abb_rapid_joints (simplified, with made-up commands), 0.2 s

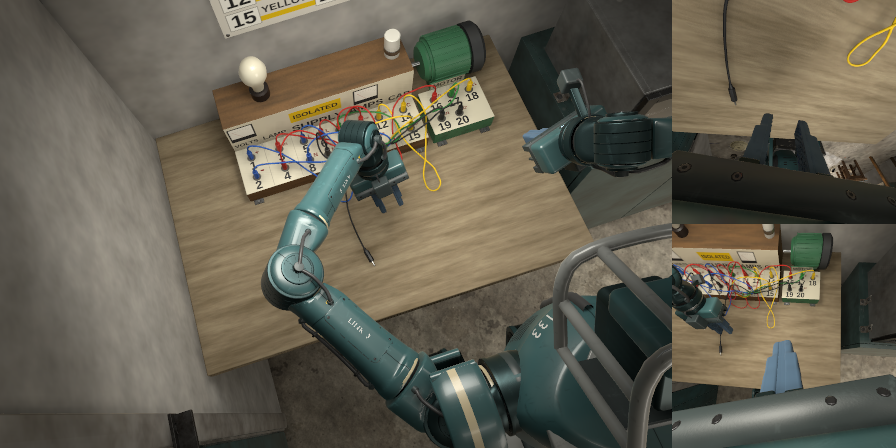R joints 149 25 -105 109 -67 76 63, 400 -41 1260, 53 8 -84, 26 -96 8, 0. L joints 106 35 -116 82 -53 83 39, 468 172 991, -32 -19 -93, 5 -98 19, 28. Torso joints 411. Base. Camera 80 329 2051, 34 -3 -94, -30 -95 -8
T_ROB_R: MoveAbsJ [149.4,25.5,-104.8,109.3,-66.7,75.6,63.4], v10, fine, tool0;
T_ROB_R: g_MoveTo 0.0;
T_ROB_L: MoveAbsJ [106.3,35.3,-116.0,82.4,-53.0,83.2,39.2], v10, fine, tool0;
T_ROB_L: g_MoveTo 27.6;
Set_torso [411.0];
Set_base [0.0,0.0,0.0];

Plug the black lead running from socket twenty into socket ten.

T_ROB_R: MoveAbsJ [149.4,25.4,-104.9,109.2,-66.7,75.7,63.4], v10, fine, tool0;
T_ROB_L: MoveAbsJ [100.9,33.7,-119.7,72.2,-48.3,96.7,37.3], v300, fine, tool0;
Set_base [-0.1,0.1,0.0];
